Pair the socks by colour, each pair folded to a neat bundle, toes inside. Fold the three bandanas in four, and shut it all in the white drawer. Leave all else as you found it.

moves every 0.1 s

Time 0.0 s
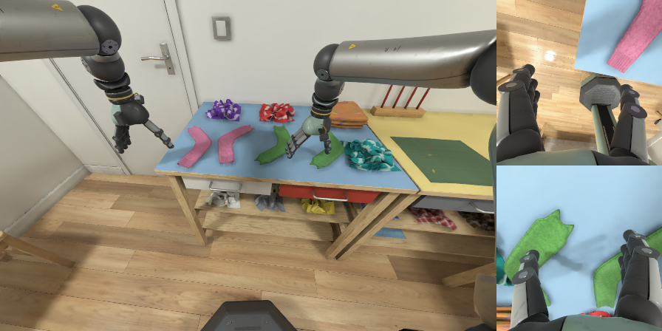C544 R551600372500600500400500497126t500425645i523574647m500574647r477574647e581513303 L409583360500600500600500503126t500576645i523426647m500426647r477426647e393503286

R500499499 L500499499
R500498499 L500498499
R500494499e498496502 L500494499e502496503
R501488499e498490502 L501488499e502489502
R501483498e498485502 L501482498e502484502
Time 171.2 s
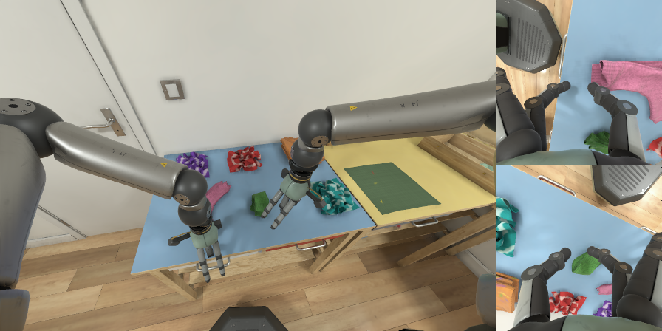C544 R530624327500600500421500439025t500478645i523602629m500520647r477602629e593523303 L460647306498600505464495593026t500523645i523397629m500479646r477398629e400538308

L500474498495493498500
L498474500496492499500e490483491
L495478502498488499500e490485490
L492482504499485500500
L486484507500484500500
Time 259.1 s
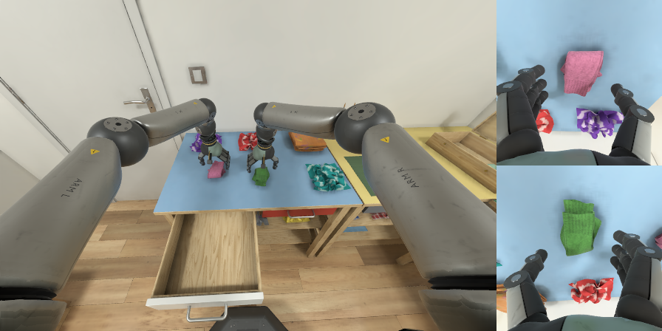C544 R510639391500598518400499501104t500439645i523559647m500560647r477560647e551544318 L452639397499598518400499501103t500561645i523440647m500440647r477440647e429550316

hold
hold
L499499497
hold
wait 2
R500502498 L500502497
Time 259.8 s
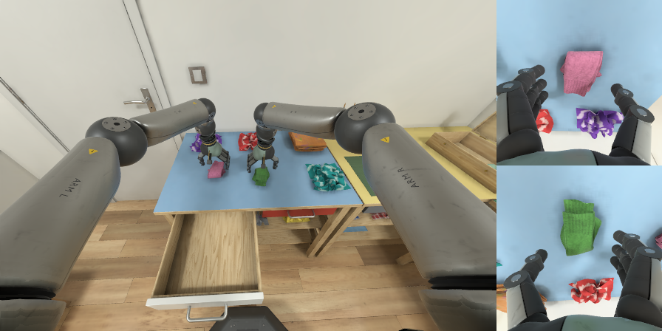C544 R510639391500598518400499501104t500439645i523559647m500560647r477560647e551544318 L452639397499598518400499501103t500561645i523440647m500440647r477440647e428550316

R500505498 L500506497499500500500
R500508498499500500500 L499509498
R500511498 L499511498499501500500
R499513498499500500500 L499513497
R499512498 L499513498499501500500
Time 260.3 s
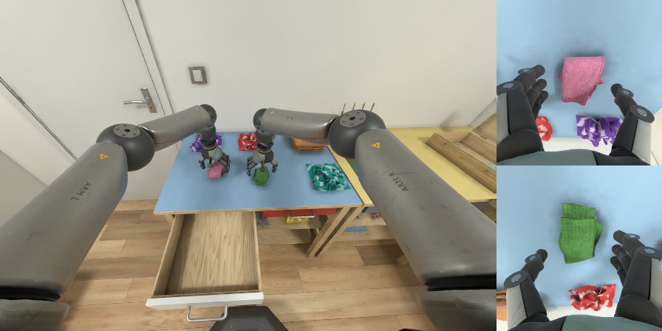C544 R510645391500599516400499501104t500439645i523559647m500560647r477560647e549548319 L452645397499599516400499502103t500561645i523440647m500440647r477440647e430554316

R499512498499500500500 L499512498
R500512498 L500512497499501500500
R500512498499500500500 L498512497
R500512497 L499512497499501500500
R500509498 L499510497
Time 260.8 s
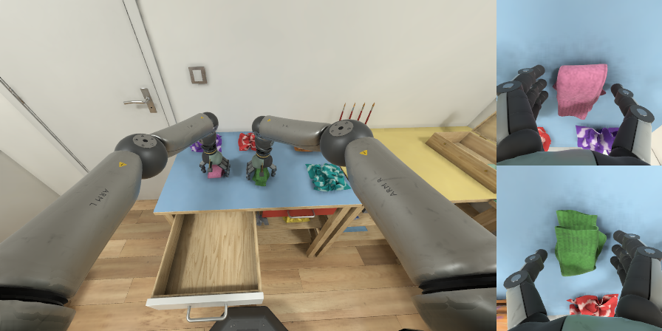C544 R510652390500599514400500501104t500439645i523559647m500560647r477560647e546553319 L451653397500599514400499504103t500561645i523440647m500440647r477440647e436560316

R500506498 L500506497
R500503498
hold
hold
R501499498
hold
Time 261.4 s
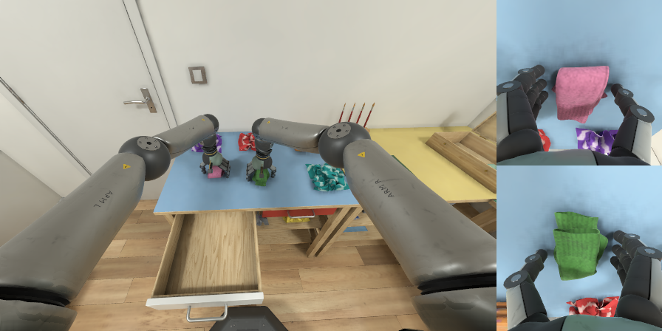C544 R510654390500599514400500501104t500439645i523559647m500560647r477560647e545554319 L451654397500599514400499504103t500561645i523440647m500440647r477440647e437561316

hold
R500499498499500500500 L499499496
R500498497 L499499495
hold
hold
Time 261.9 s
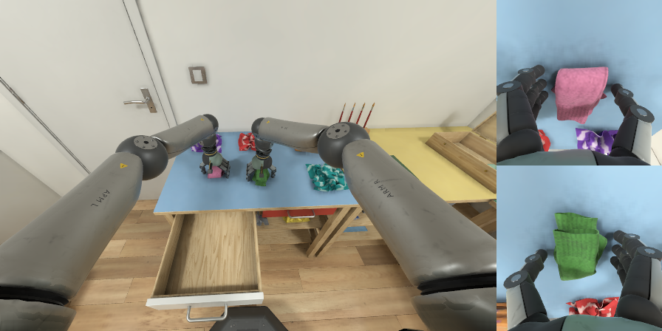C544 R510653390500599513400500501104t500439645i523559647m500560647r477560647e545554319 L451654397500599514400499504103t500561645i523440647m500440647r477440647e436561316

hold
Rt500503500i500499500m500499500r500499500 Lt500497500i500501500m500501500r500501500
Rt500507500i500496500m500496500r500496500 Lt500494500i500504500m500504500r500504500
Rt500510500i500493500m500493500r500492500 Lt500491500i500508500m500507500r500508500
Rt500510500i500490500m500490500r500490500 Lt500490500i500510500m500510500r500510500
Rt500508500i500489500m500489500r500489500 Lt500492500i500511500m500511500r500511500
Ri500489500m500489500r500489500 Lt500494500i500511500m500511500r500511500
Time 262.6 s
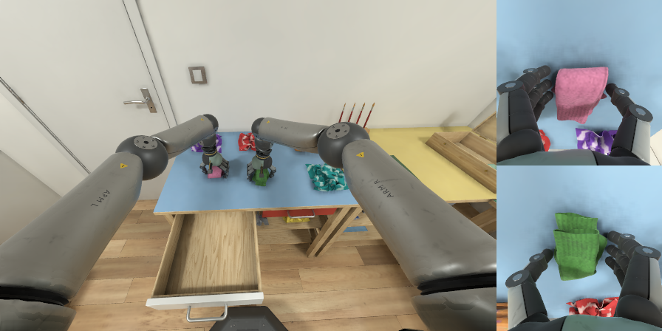C544 R510653390500599513400500501083t500449645i523549647m500550647r477550647e545555319 L451654397500599514400499504083t500551645i523451647m500450647r477451647e436561316

Rt500505500i500489500m500489500r500489500 Lt500495500i500511500m500511500r500511500
Rt500506500i500489500m500489500r500489500 Lt500494500i500512500m500511500r500512500
Rt500507500i500489500m500489500r500488500 Lt500493500i500512500m500511500r500512500
Rt500508500i500490500m500489500r500489500 Lt500492500i500511500m500511500r500511500
Rt500509500i500495500m500495500r500495500 Lt500491500i500505500m500505500r500505500
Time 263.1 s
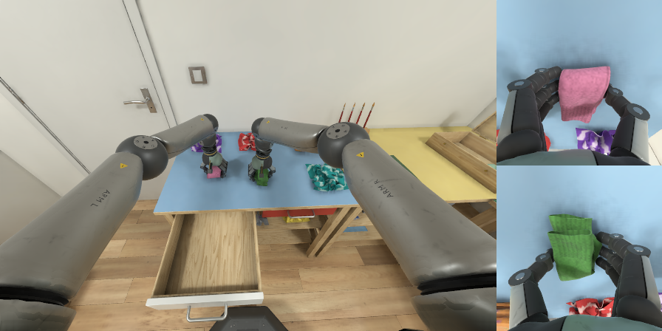C544 R509653390500599513400500501059t500457645i523533647m500534647r477533647e545555319 L451654397500599514400499504059t500544645i523467647m500467647r477467647e436561316

Rt500510500i500496500m500495500r500496500 Lt500490500i500504500m500504500r500504500
Rt500503500i500499500m500499500r500499500 Lt500493500i500501500m500501500r500501500
Rt500505499i500494499m500494499r500494499 Lt500489497i500509498m500509498r500509498
Rt500511498i500491498m500491498r500491498 Lt500477493i500516496m500516496r500516496
Rt500515497i500489498m500489498r500489498 Lt500473491i500519496m500518495r500518495
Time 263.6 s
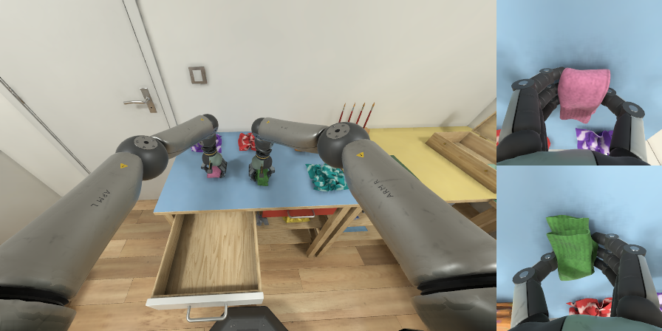C544 R509653390500599513400500501042t500467644i523526646m500526646r477526646e545555319 L451654397500599514400499504034t500528643i523476645m500477645r477477645e436561316

Rt500513497i500491498m500491498r500491498 Lt500482495i500512498m500512498r500513498
Rt500507499i500494500m500494500r500494500 Lt500495500i500506500m500506500
Rt500501500 Lt500503503i500502501m500503501r500503501
Rt500499501 Lt500505504i500501502m500502502r500501502
Rt500498502 Lt500505503
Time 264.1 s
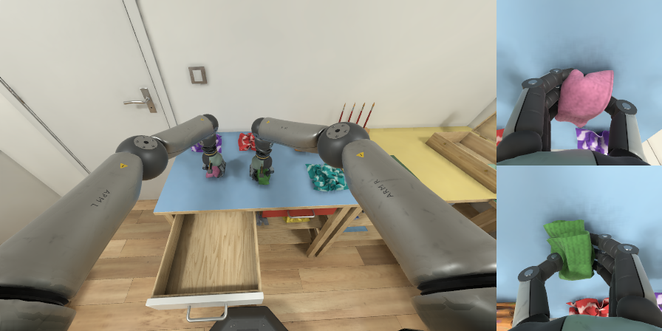C544 R509653390500599513400500501024t500477643i523517646m500518646r477517645e545555319 L451654397500599514400499504012t500517642i523486645m500487645r477488645e436561316

Rr500499501 Lt500504502
Rt500498501r500500501 L500499497
Ri500499501m500499501 Lt500502501
Lt500502501
Li500500501r500500501
Rr500499500 Lt500502501
hold
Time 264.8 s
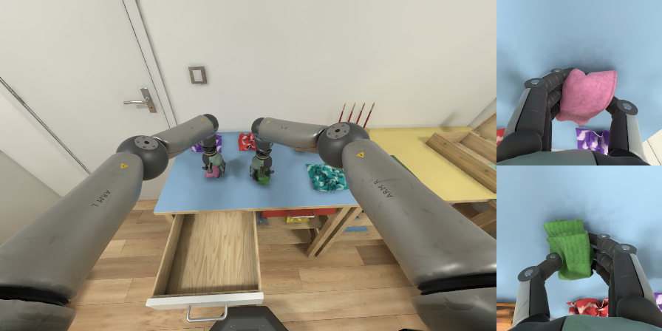C544 R509653390500599513400500501026t500474644i523517647m500517647r477516646e545555319 L451654397500599514400499504017t500523645i523487647m500488646r477487647e436561316

Lr500501500
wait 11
R501497499 L499497497
R501495499 L500494497
R500491498 L500491497
R501489498 L500489496
R501488498501500500500 L499487497
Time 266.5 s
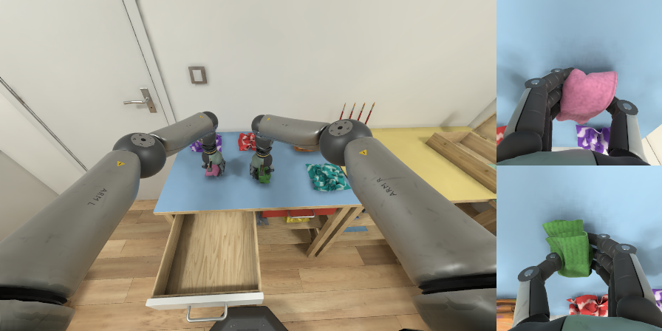C544 R510650390500599514400500501026t500474644i523517647m500517647r477516646e545553319 L451651397500599514400499504018t500523645i523487647m500488646r477488647e434559316

R501489498 L500487497
R501489499 L500488497
R500489499500500501500 L500489497500501501500
R500491498 L500490497
R501493498 L500493497
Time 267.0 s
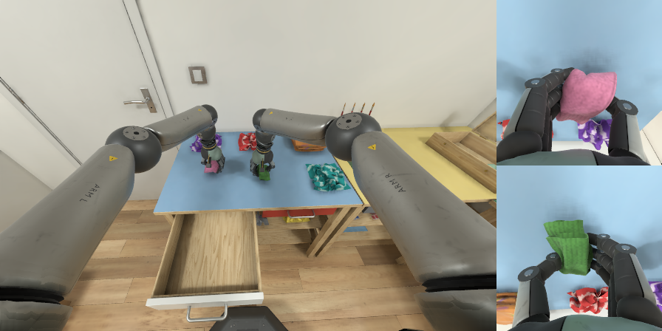C544 R510645390499599514400499501025t500474644i523516647m500517647r477516646e548549319 L451645397499599514400499505018t500523645i523487647m500488646r477488647e434555316

hold
L500498497
hold
hold
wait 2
R498496492e501496500 L498497490500499500500
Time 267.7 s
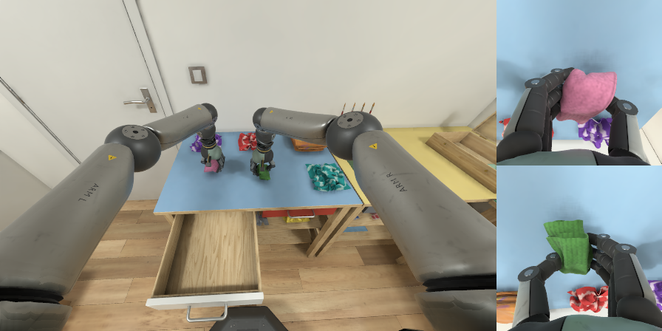C544 R510644390499599514400499501025t500474644i523516647m500517647r477516646e548549319 L451644397499599514400499505018t500523645i523487647m500488646r477488647e434555316

R495494485e505490499 L496495482501499500500
R492491477501499499500e511489499 L493491474502499500500e456487495
R488489471502499499500 L492489468502499499500
R488489470 L493488467502499499500
R489493470501499500500 L494493466501498500500
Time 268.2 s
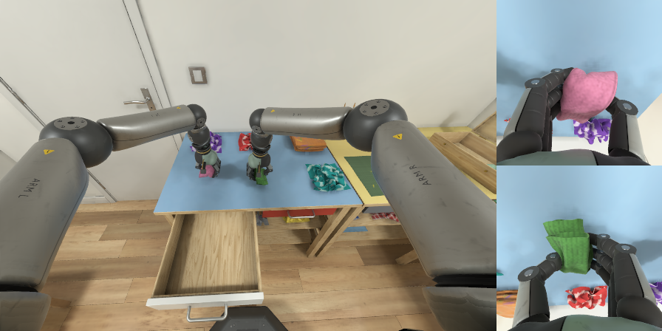C544 R505640378500599516400500500025t500474644i523516647m500517647r477516646e556542318 L448640383499599517400499502018t500523645i523487647m500488646r477488647e409548312

R489496470501499500500 L494495467501498500500
R489498469501500500500 L493497467501499499500
R487499468501500500500 L493499465501499499500
R485499467502499500500e499495499 L493500463502500500500
R485500465502499500500 L492500461502500500500e476498486
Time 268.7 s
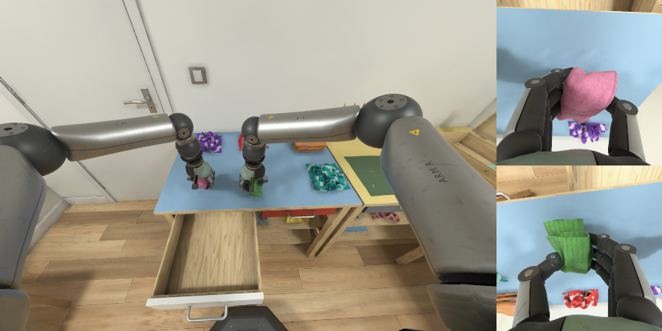C544 R497639362499598519400500499025t500474644i523516647m500517647r477516646e559539318 L444640365499598520400499500018t500523645i523487647m500488646r477488647e392548304

R485501465502500500500 L492500461502499500500
R485502465501500500500 L493501461
R485502465501499500500 L493502460501499500500
R485502466502499500500 L493502462502499500500
R486503467502500500500 L493503464502500500500
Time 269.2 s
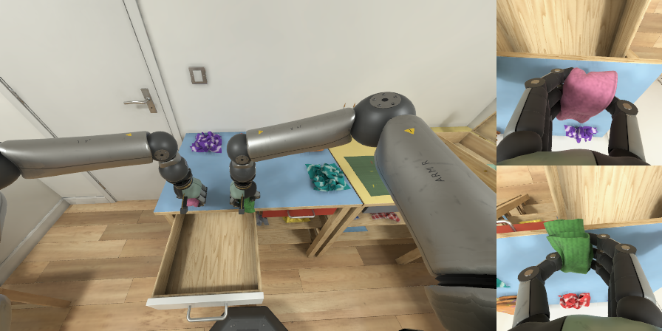C544 R489641343499597523400500498025t500474644i523516647m500517647r477516646e555539318 L440641344499597524400500498018t500523645i523487647m500488646r477488647e379548296

R488502470502500500500 L494503467501500500500
R489503473502500500500 L495504469501499500500e488501489
R492504476502500500500 L497504474502499500500
R494505478502499500500e486500499 L498504477
R496508481502499500500e485496498 L498508480502500500500
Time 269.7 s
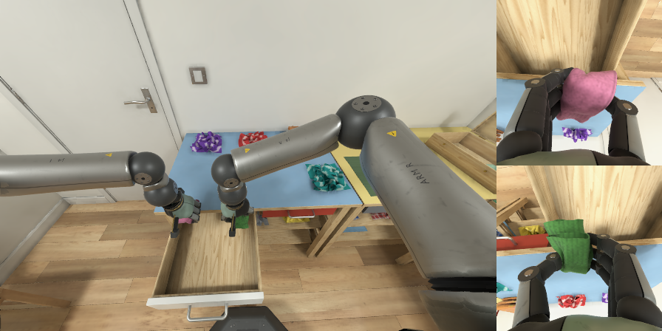C544 R483643329499596527400500497025t500474644i523516647m500517647r477516646e548540318 L437643329499596527400500497018t500523645i523487647m500488646r477488647e372550290

R497512484502500500500e484496498 L499512484502500500500
R498520486502500500500e483505499 L500520486502500500500
R499529487503500500500 L500529487503500500500
R499537488503500501500 L500536489503500500500
R499538491503500501500e491535502 L501538491503500500500
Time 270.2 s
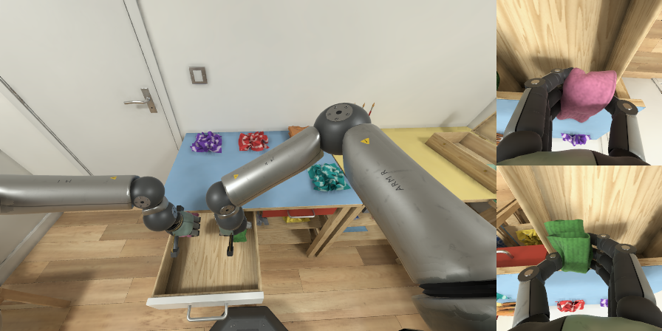C544 R481656322499595532400500497025t500474644i523516647m500517647r477516646e539546318 L437656321499595532400500497018t500523645i523487647m500488646r477488647e371558288

R501537494503500500500 L501537493503500500500
R501534497503500500500 L501533497503500500500e501521497
R500532502504500501500 L501531503504500500500e502517499
R500530508505500501500 L501529508505500500500
R501523510504500500500 L501523510505500500500
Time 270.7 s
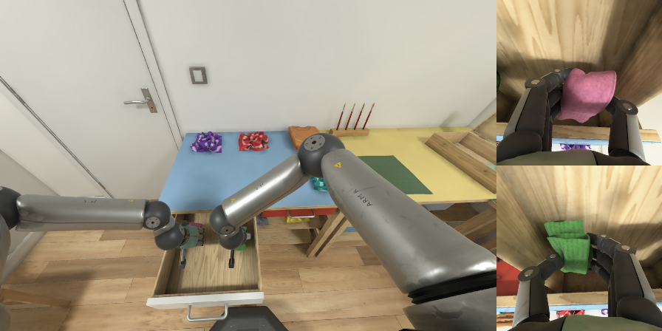C544 R481675323499593538400500497025t500474644i523516647m500517647r477516646e534561318 L436676322498593538400499497018t500523645i523487647m500488646r477488647e372570288

R501516508503500500500e500517498 L501516509
R500507504e505512500 L501507505502500499500
Re503505500
hold
R501499499
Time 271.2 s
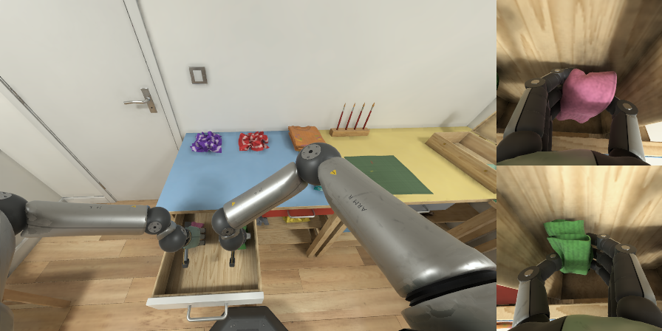C544 R481680325499591540400500497025t500474644i523516647m500517647r477516646e535566317 L436680325499591541400500497018t500523645i523487647m500488646r477488647e372573287

hold
hold
L501499500
R501499500 L502499501
L502499501
R501500500
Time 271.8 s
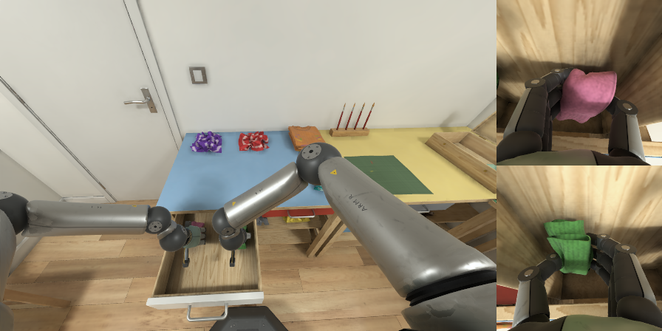C544 R481680325499592540400500497025t500474644i523516647m500517647r477516646e535566317 L437680325499591541400500497018t500523645i523487647m500488646r477488647e372573287

L501499500
hold
hold
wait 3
R501499502 L501499501
R501499505 L501499504
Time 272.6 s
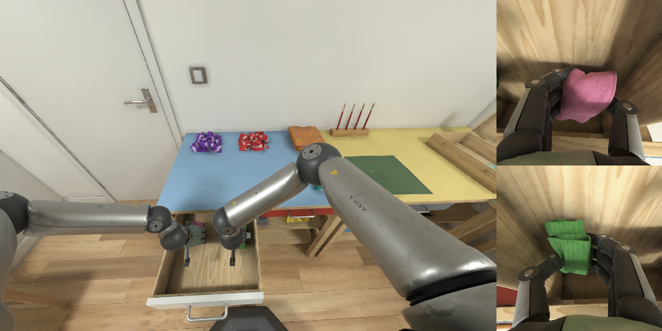C544 R481680326499592540400500497025t500474644i523516647m500517647r477516646e535566317 L437680326499591541400500497018t500523645i523487647m500488646r477488647e372573287

R500500509 L500500508
R500500512 L500500511
R500500512 L500500512
R500500512 L501500511
R500500512 L501500510
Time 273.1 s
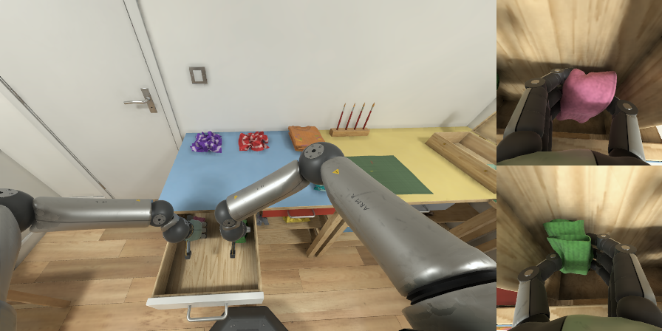C544 R481681333499592540400500497025t500474644i523516647m500517647r477516646e536566317 L436681332499591541400500497018t500523645i523487647m500488646r477488647e373573288

R500500512 L500500510
R500500512501499501500 L500500511
R500500512e500498500 L500500511e506497506
R501500509 L500499509
R501500506 L501499506
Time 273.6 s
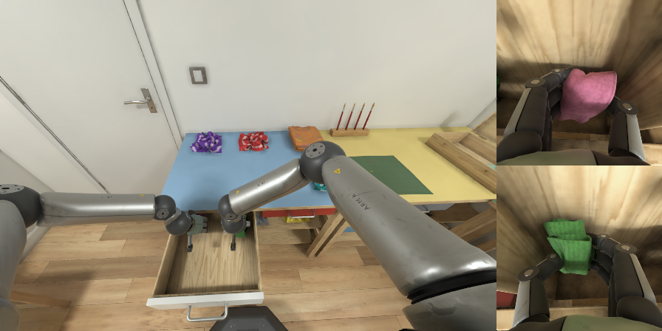C544 R481681339498591541400500497025t500474644i523516647m500517647r477516646e537565318 L436682338499591541400500497018t500523645i523487647m500488646r477488647e375572291

R501500503
L500499499500500501500
L500499499
hold
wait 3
R500500499 L500500499
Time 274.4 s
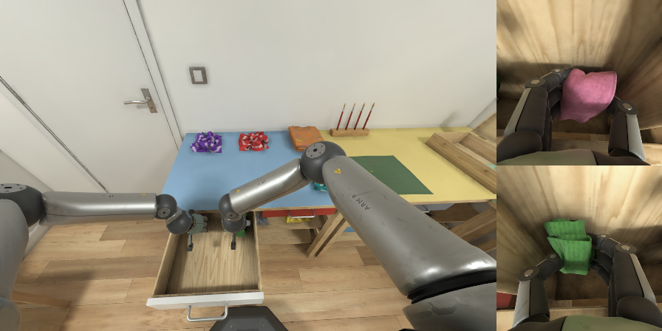C544 R481681340498591541400500497025t500474644i523516647m500517647r477516646e537566318 L436682338498591541400500497018t500523645i523487647m500488646r477488647e376572291

R500501499 L501502499
R501503499 L501503500
R501504500e503510499 L501504500
R501504500500501499500e504513499 L500504500
R501505500e504512499 L500504500
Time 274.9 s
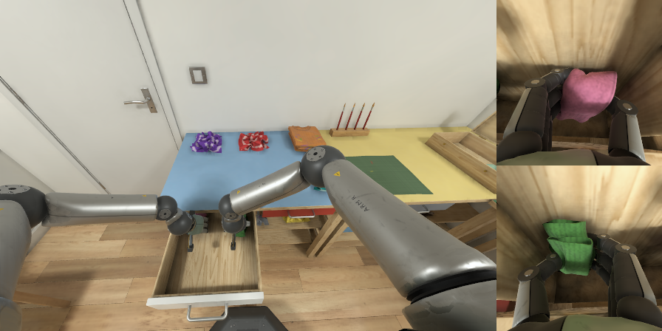C544 R481683340499591541400500497025t500474644i523516646m500517647r477516646e538569317 L436684338498591541400499497018t500523645i523487647m500488646r477488647e376573291

R501499499500500500500e500501500 L501499499
hold
hold
R500499499
hold
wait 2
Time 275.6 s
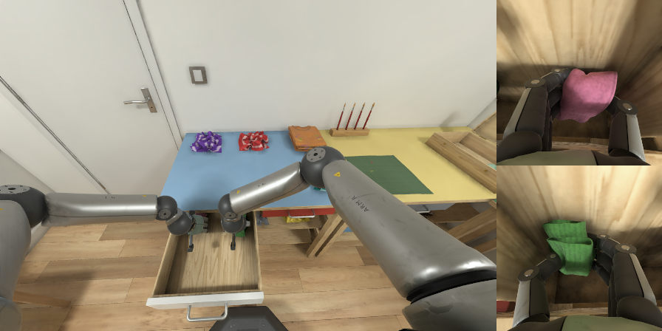C544 R481683340499591541400500497025t500474644i523516646m500517647r477516646e538569317 L436684338498591541400500497018t500523645i523487647m500488646r477488647e376573291

R501498500t500496501i500505501m500504501r500504501 L501497500500500499500t500503501i500496501m500495502r500496501
Rt500485502i500519502m500518502r500519502 L501496500t500516501i500480502m500479503r500479502
R501498500t500474501i500527502m500531501r500531501 Lt500528500i500467501m500466501r500467501
Rt500475500i500531499m500527500r500527500 Lt500528499i500466499m500465499r500465499
Rt500482499i500528497m500522498r500522498 Lt500520499i500476498r500476498
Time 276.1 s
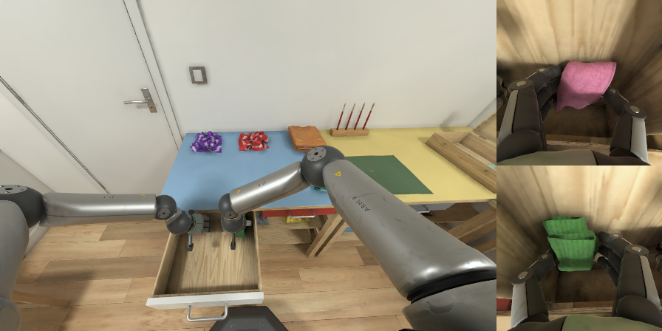C544 R481683340499591541400500497071t500454646i523540649m500542649r477542648e538568317 L436683339499591541400501497069t500545646i523458648m500458648r477459648e376573291

Ri500519497 Lr500487498
Ri500506499
Ri500499500
hold
hold
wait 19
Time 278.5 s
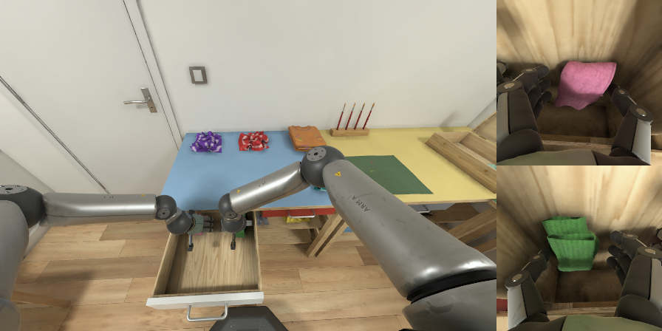C544 R481683340499591541400500497092t500445645i523554646m500554647r477554647e538569317 L436683339499591541400501497091t500555645i523446647m500447647r477446647e376573291

R500495497 L500495497
R501490495 L500490495500501500500
R501485494 L500484493
R501482492500500501500 L501481491
R501480490 L501480491
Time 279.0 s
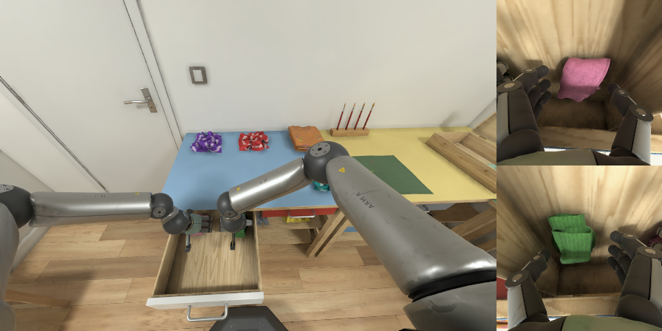C544 R481677338499591541400500497092t500445645i523554646m500554647r477554647e540565318 L436677336500591541400501498091t500555645i523446647m500447647r477446647e373570289

R501480490 L501481490500500501500
R501481490 L500481489
R502482489e500488501 L500481490
R502482488499500500500e500486501 L501482489499500500500
R501482488 L501482489
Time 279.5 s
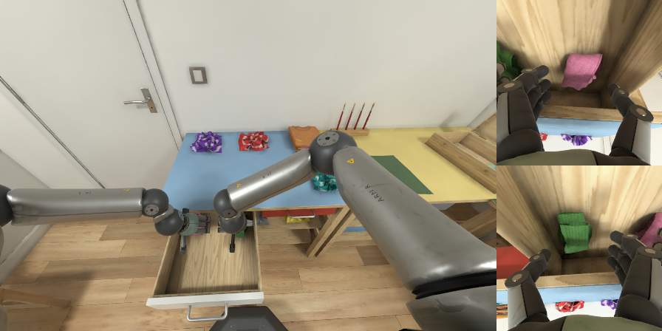C544 R481667332498592540400499497092t500445645i523554646m500554647r477554647e541558319 L436667330500592540400501498091t500555645i523446647m500447647r477446647e371565287

R502483487499500499500 L501482489499500501500
R503483487499500499500 L501483488498500501500
R503483486499500500500 L501484488e500487502
R503484486499500500500 L500484488e499488500
R502487489499500500500e498490500 L501487490499500500500
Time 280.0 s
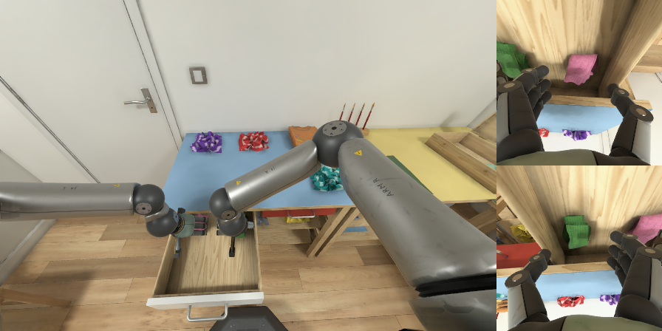C544 R482658325498592538400499497092t500445645i523554646m500554647r477554647e541553319 L436658324499592538400500498091t500555645i523446647m500447647r477446647e369560287

R502490491499500500500e497487499 L501490493
L501495496
R501498498 L501498498
hold
hold
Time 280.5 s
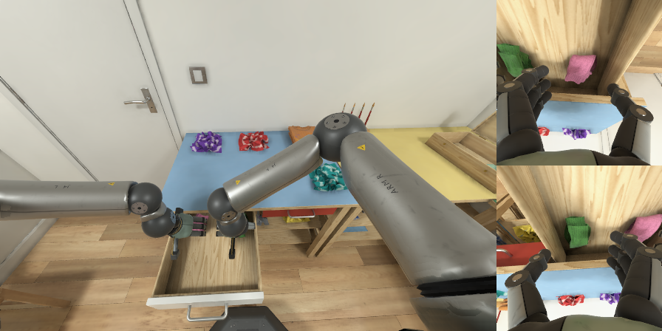C544 R482655323498593538400499497092t500445645i523554646m500554647r477554647e540549319 L436655323500593538400501498091t500555645i523446647m500447647r477446647e369558286

R506491500 L499491499
R512481500499500500500e510478499 L497480499499499501500
R520471502e518464497 L496470501498499501500
R527464504498500500500e530465496 L494464503
R529465504e537471495 L493465504498500501500
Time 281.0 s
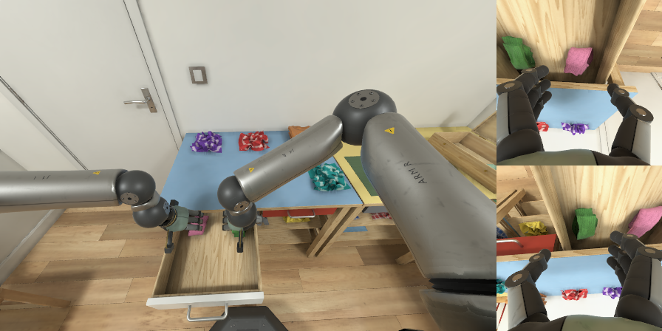C544 R490644324498593536400499497092t500445645i523554646m500554647r477554647e549536318 L434644324499593536400500497091t500555645i523446647m500447647r477446647e368551284

R530470505498500499500 L494469504498500501500e499474495
R531473508498502500500 L493473506498498500500e499474494
R533476509498503500500 L493476508498497499500e499477493
R534479510498503500500 L493480508498497499500e500482494
R535479512498504501500 L493479511498497499500e500485495
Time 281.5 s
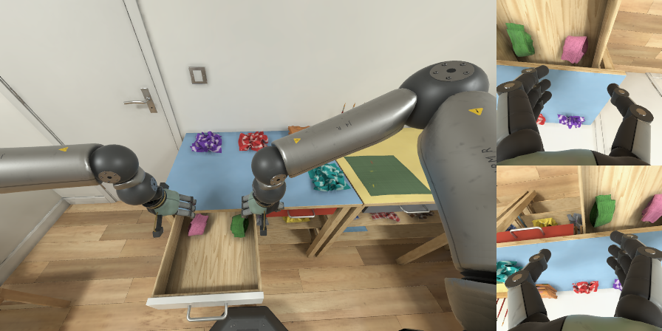C544 R507630329499594533400499500092t500445645i523554646m500554647r477554647e571526313 L430630328499595532400501494091t500555645i523446647m500447647r477446647e366539280

R535481513498504501500 L494480512498496499500
R537482515498503501500 L494481514498496499500e504487499
R538483517498503501500 L493483516498497500500e505484500
R540483519498504501500 L493483518499497500500e505487501
R539486520498504501500 L494486518499496499500e505492503
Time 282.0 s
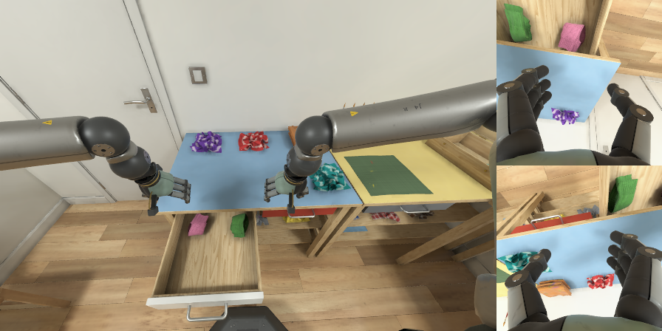C544 R527620338499596529400497507092t500445645i523554646m500554647r477554647e594523302 L425620336498596529401502487091t500555645i523446647m500447647r477446647e366532279

R540488522499504501500 L493488520498496499500
R542490524499503500500 L493490523498497499500
R541493524498503500500 L494493522499497499500
R534496520498503501500 L494496519499497499500
R525498513 L496497513
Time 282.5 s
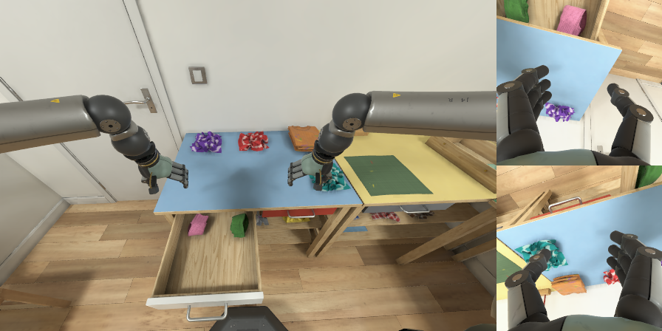C544 R548616351499597526401495513092t500445645i523554646m500554647r477554647e608526293 L421616348499597525402504481091t500555645i523446647m500447647r477446647e369530281

R513499506500501500500 L498498506500499500500
R504499501e498497500
hold
hold
hold
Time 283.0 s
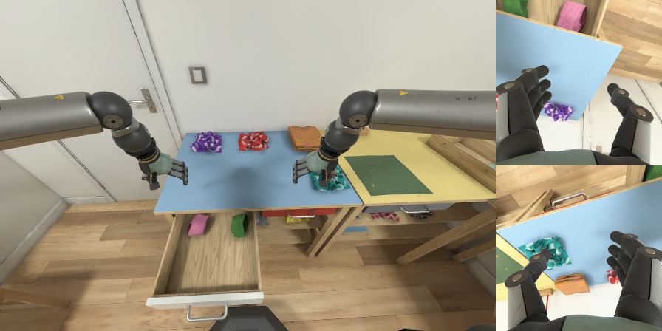C544 R552615352499597525401495514092t500445645i523554646m500554647r477554647e610526292 L421615350499597525402504480091t500555645i523446647m500447647r477446647e370530282

hold
R500499499
R499499499
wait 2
R500499499
hold
Lt500502500i500497500m500498500r500497500
Lt500507501i500484499m500493501r500484499
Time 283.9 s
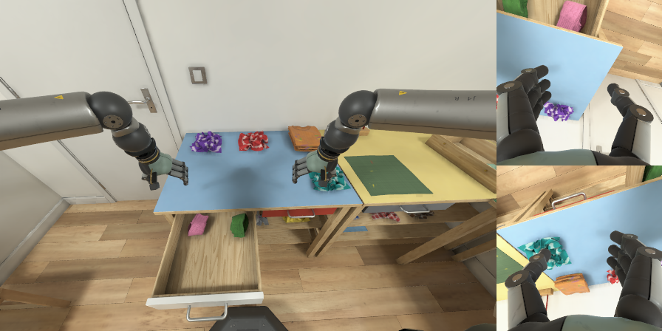C544 R552615352499597525401495514092t500445645i523554646m500554647r477554647e609526292 L421615350499597525402504480093t500556645i523444647m500446647r477444647e370530282

Lt500512502i500471494m500487501r500470494
Lt500514501i500463488m500484500r500461486
Lt500513499i500469485m500487499r500469485
Li500480487r500481488
Lt500506498i500493494r500491493
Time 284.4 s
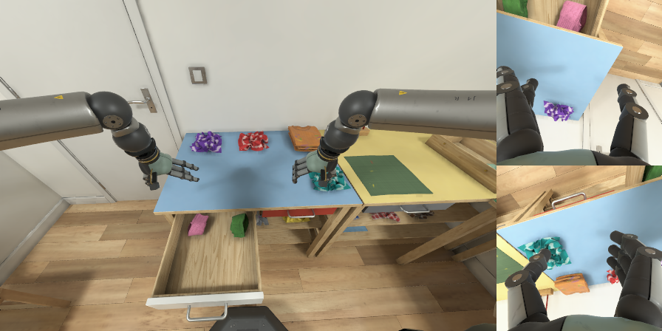C544 R552615352499597525401495514092t500445645i523554646m500554647r477554647e609526292 L421615350499597525402504480126t500573646i523402633m500426647r477400631e370530282

Lr500496497
Li500496496
Rt500499500i500502500m500501500r500503500 Lt500501500
Rt500494501i500510499m500506501r500516499
Rt500488502i500533493m500513501r500530494
Rt500485501i500536490m500516500r500539486
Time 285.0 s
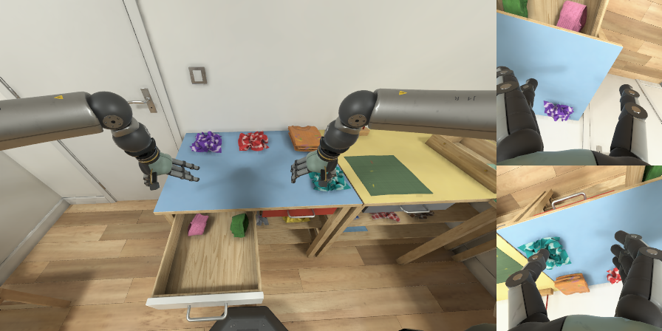C544 R552615352499597525401495514105t500439646i523567645m500561648r477570646e609526292 L421615350499597525402504480126t500576645i523401633m500426647r477397629e370530282

Rt500487499i500531487m500513499r500531485
Rt500491498i500517490r500520488
Ri500509493
Rt500496499i500506495
hold
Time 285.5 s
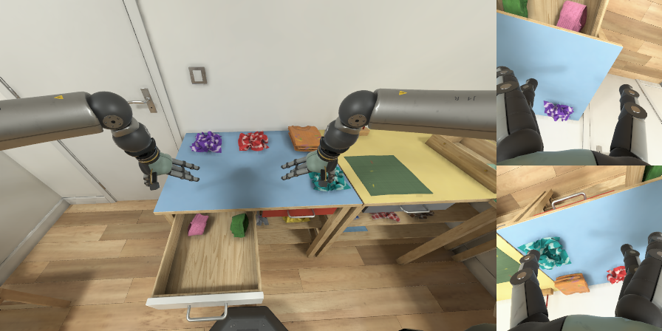C544 R552615352499597525401495514126t500425645i523600631m500574647r477603629e609526292 L421615350499597525402504480126t500576645i523401633m500426647r477397629e370530282

Rt500499500 B503499500
B511496500
B522492500
B533489501
B541487501
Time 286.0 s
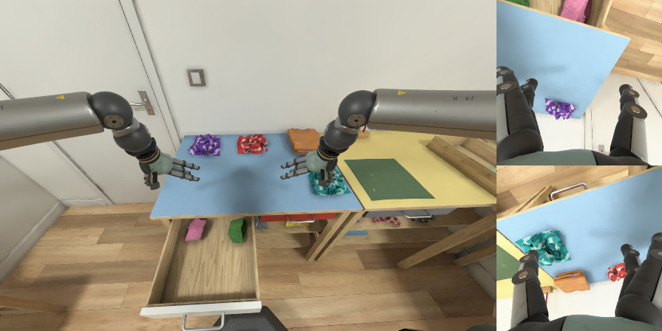C543 R552615354499597526401495514126t500424645i523602629m500574647r477603629e609526294 L421615351499597526402504480126t500576645i523401633m500426647r477397629e370530284

B546485500
B548484500
B546484501
B542486501
B534489501
